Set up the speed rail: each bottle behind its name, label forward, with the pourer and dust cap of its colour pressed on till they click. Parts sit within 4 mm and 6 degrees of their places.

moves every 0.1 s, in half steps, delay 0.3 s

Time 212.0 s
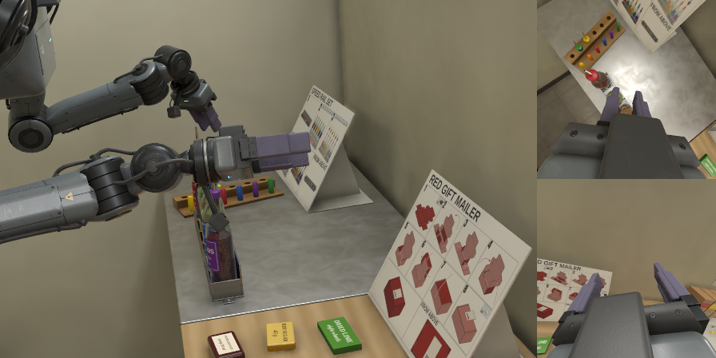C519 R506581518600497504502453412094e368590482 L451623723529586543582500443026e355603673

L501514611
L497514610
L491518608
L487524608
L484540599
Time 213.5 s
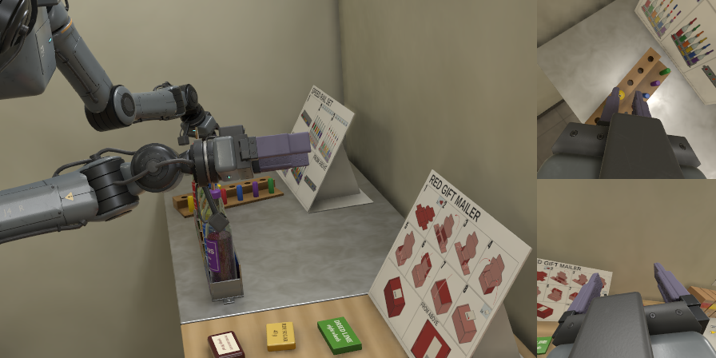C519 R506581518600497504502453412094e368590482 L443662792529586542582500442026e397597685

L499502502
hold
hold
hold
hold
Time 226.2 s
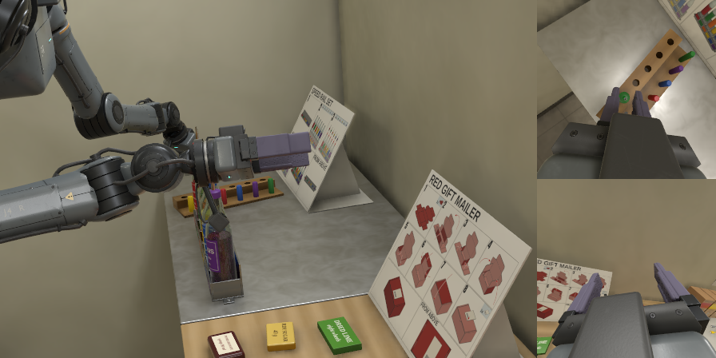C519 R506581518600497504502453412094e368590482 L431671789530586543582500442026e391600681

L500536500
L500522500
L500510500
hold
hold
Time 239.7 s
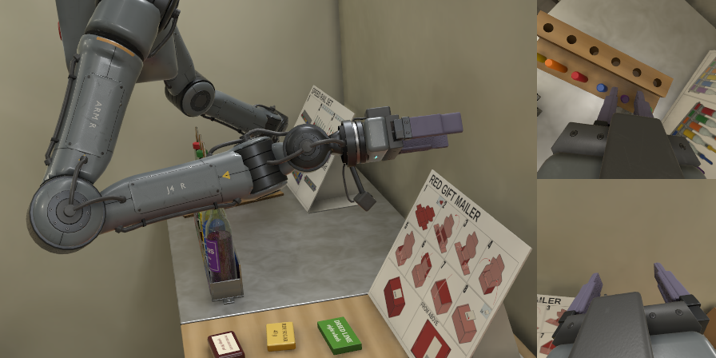C519 R560581527600497504502453412094e422590492 L469683790466585540576500564031e442595703

L500518500
hold
L501502498
hold
L500500500500500500469
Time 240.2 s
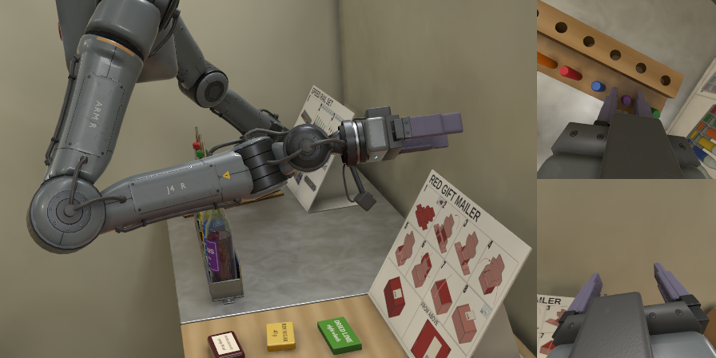C519 R560581527600497504502453412094e422590492 L469691789466585541577500564031e450591706

L500500500
hold
hold
hold
hold
hold
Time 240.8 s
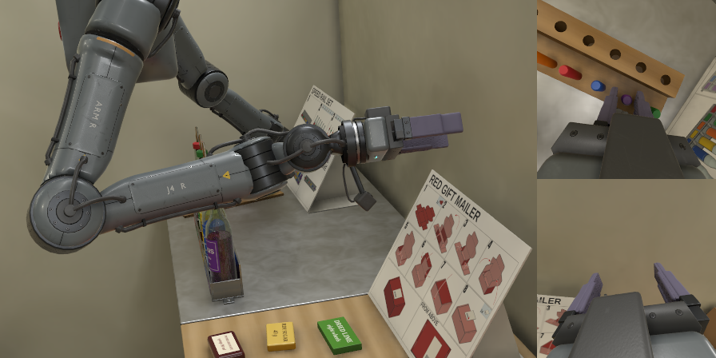C519 R560581527600497504502453412094e422590492 L469691789466585541577500564030e450591705

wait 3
L502478501
L507454498500502500500
L515436493500506500500e441526480
L531424486500512500500e443520487
L556430476499522502500e459514489
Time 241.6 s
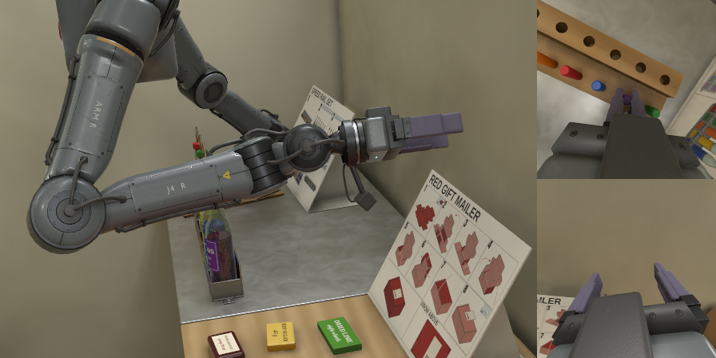C519 R560581527600497504502453412094e422590492 L469689789466585541577500564015e448593704

L577442465499528502500e478508491
L588452454500534500500
L587456450500536500500
L581458443500536500500
L578458440500536500500
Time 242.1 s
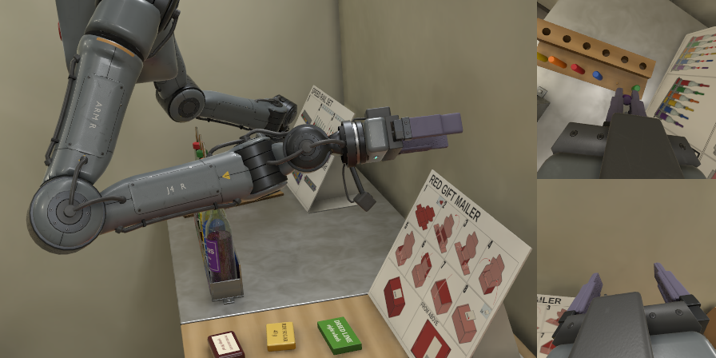C519 R560581527600497504502453412094e422590492 L481671784472585545586500551015e436598700

L574460436498538499500
L569458432498538499500
L564458426500536500500
L558458421500536500500
L553458417500538500500
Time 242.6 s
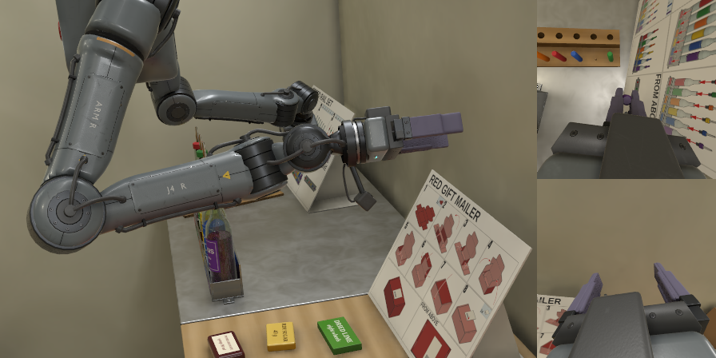C519 R560581527600497504502453412094e422590492 L504659768490585552598500518015e432599699

L548460413500538500500
L541460409500536500500
L538458405500536500500
L532460403498534499500
L526462399498534499500
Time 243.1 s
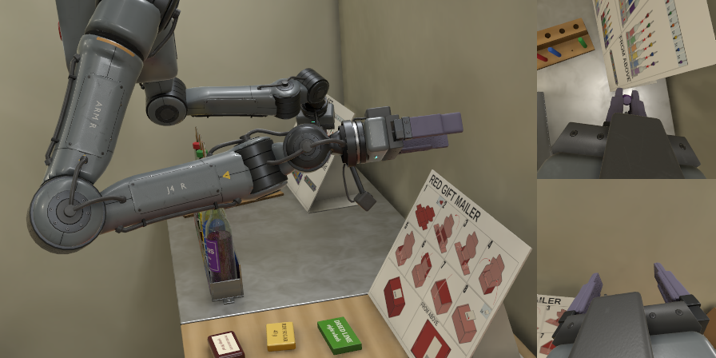C519 R560581527600497504502453412094e422590492 L519647745509585552598500483015e427599699

L519464398500534500500
L517464399500534500500
L513462398500532500500
L508464394499530502500
L504466394499530502500
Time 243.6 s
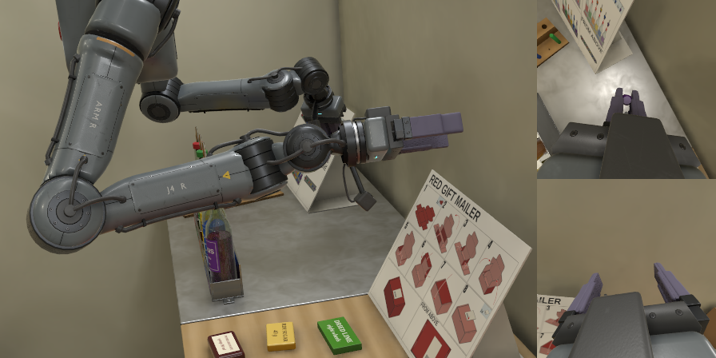C519 R560581527600497504502453412094e422590492 L527636718526585547587500451015e425597702

L501466396498530499500
L497468394498530499500e516498502
L494468393500528500500e524500498
L491468394500526500500e533500498
L490470398498526499500e537502493
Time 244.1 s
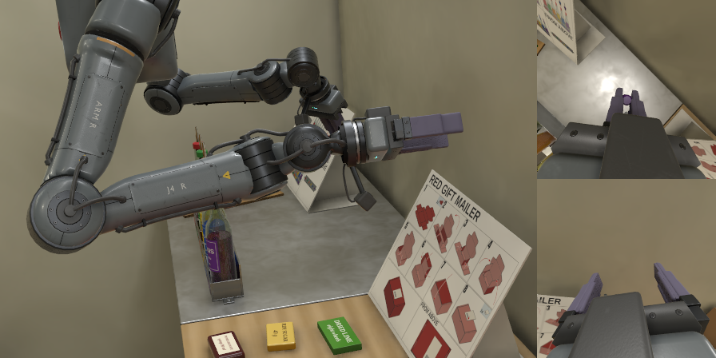C519 R560581527600497504502453412094e422590492 L529626689538585537569501427015e429594707

L491478407497524501500e534502489
L491486422499520502500e529504485
L492498448500512500500
L494508470498506499500
L498508489
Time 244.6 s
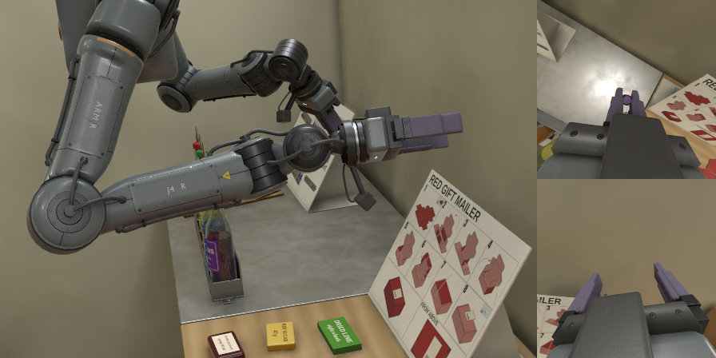C519 R560581527600497504502453412094e422590492 L526618661546585526548500412015e438593707

L500504496500502500500
hold
hold
B499500500
B493500500
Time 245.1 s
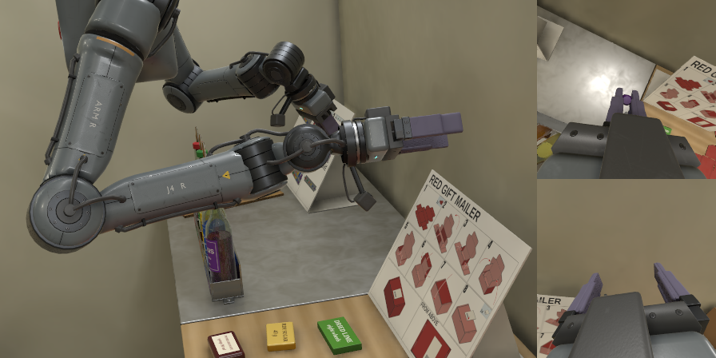C519 R560581527600497504502453412094e422590492 L525619652548585523542500409015e440594706

B482500500
B470500500
B459500500
B450500500
B443500500
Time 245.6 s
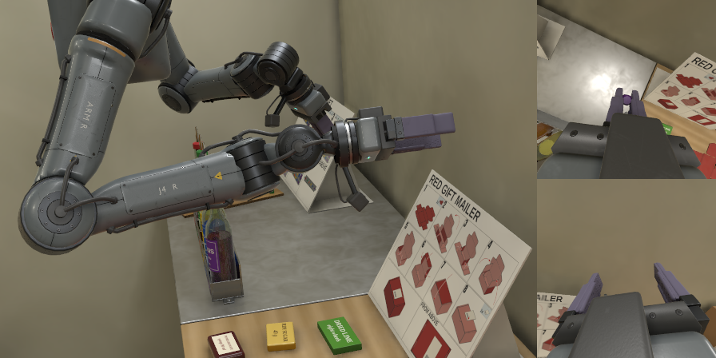C519 R555581526600496504502453412094e419590491 L521618652548585523542500409015e437594705

B439500501
B438500501
B439500500
B442500500
B447500500
